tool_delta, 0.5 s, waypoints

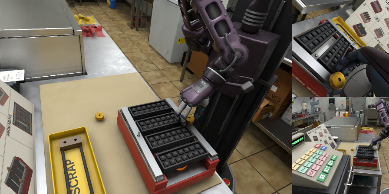R 167 371 413, 0 100 0, -88 0 -48, 38, tips 13 14 104, 20 64 105, 5 65 105, -8 33 54, -18 33 49. Base. Camera 484, 7 60 80, 99 -11 0

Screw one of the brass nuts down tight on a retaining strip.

R498500500500500378501t500500500i500500500m501501500r500501501l501499501 B500500500
